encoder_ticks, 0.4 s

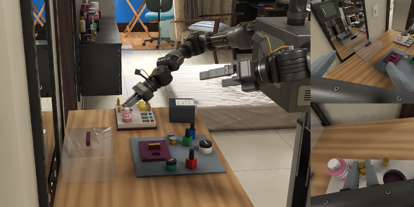R joints 61 60 -82 110 -18 -38 -88, 630 -320 916, 80 19 -57, 22 -97 -1, 14. L joints 19 72 33 126 -70 17 -106, 460 394 1244, 71 -62 -32, -70 -61 -38, 110. Torso joints 743. Base. Camera 801 1455 1577, -16 -93 -34, -99 16 1
2737,2730,1120,3296,1843,1615,1052,14,2261,2870,2429,3483,1252,2244,846,110,743,0,0,2048

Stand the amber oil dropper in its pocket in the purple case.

2734,2729,1120,3295,1851,1615,1047,24,2261,2871,2427,3483,1253,2243,846,110,743,0,0,2048
